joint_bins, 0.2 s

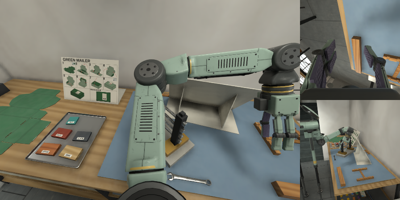R joints -7 109 77 98 41 86 5, 450 -386 229, -48 -17 -86, 87 -23 -44, 60. Torso joints 605. Base. Camera 240 3 562, 75 3 -66, 3 -100 0

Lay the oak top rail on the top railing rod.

164 132 146 103 132 136 126 127 128 128 128 128
